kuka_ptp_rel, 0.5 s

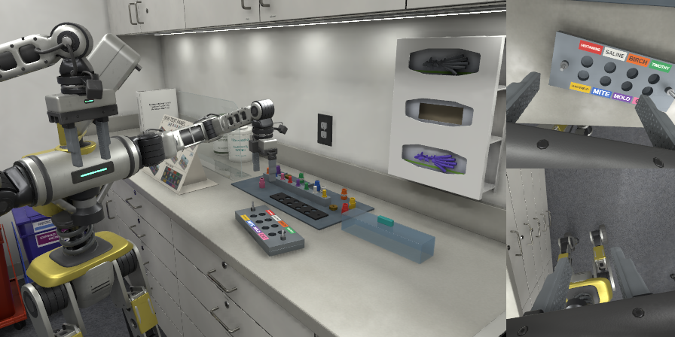R joints 151 27 -114 84 142 -105 51, 369 -135 406, 0 0 -100, 0 -100 0, 47. L joints 97 99 -76 109 96 -110 74, 292 489 183, 0 0 -100, 89 -45 0, 110. Torso joints 447. Base. Camera 1080 -510 610, -61 73 -31, 77 63 -4

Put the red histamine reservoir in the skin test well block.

R: PTP_REL {A1 -0.05, A2 -0.06, A3 0.00, A4 -0.09, A5 -0.01, A6 -0.01, A7 -0.03}
L: PTP_REL {A1 -2.61, A2 -4.23, A3 -1.09, A4 -8.26, A5 -6.95, A6 4.95, A7 -5.97}
L: GRIP(46.2)
